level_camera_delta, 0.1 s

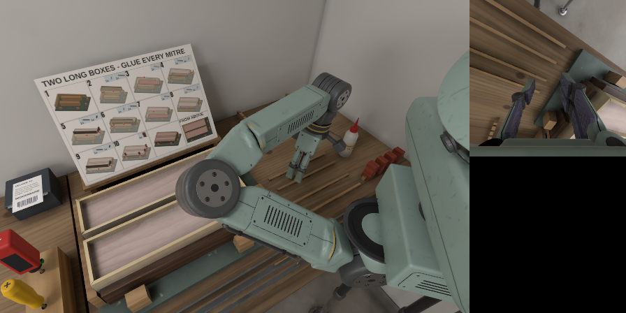R 178 566 501, -14 99 -7, -53 -13 -84, 46. Base. Camera 693, -1 71 70, 100 1 0

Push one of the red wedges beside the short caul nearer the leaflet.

R559504516505472497500 B500500500
